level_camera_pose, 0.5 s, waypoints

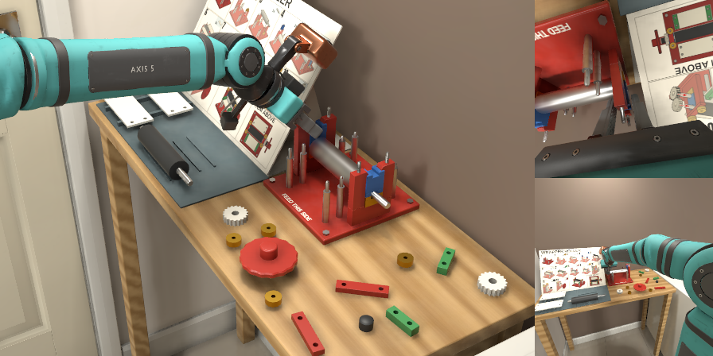R 72 736 1220, 58 74 33, -49 0 87, 26. Base. Camera 837, 0 57 82, 100 0 0
R518684555558574533451500587026 B500500500

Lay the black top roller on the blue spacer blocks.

R518674555
